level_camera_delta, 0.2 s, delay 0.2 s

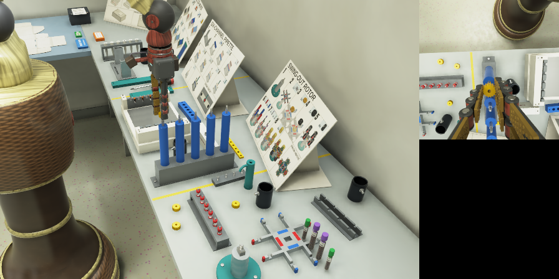R -121 615 988, -1 100 0, -38 0 93, 20. Base. Camera 886, 2 59 81, 100 -3 0

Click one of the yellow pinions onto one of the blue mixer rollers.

R498518501500500500480 B500500500
